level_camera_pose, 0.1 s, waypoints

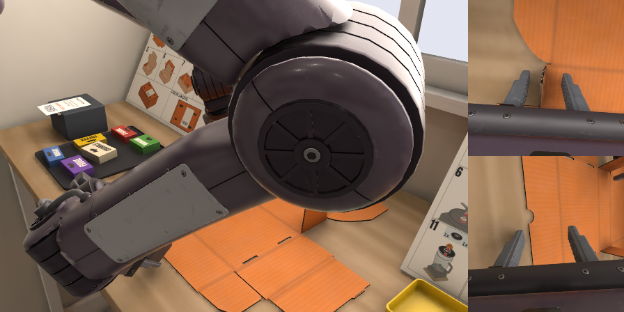R -105 428 520, 26 71 65, 60 -65 47, 60. L 16 436 800, 26 94 21, 63 0 -78, 44. Base. Camera 471, 0 47 88, 100 0 0
R474607380526571565560435547060 L504609450526594521563500422044 B500500500

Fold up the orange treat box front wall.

L504609450527594520563498422044
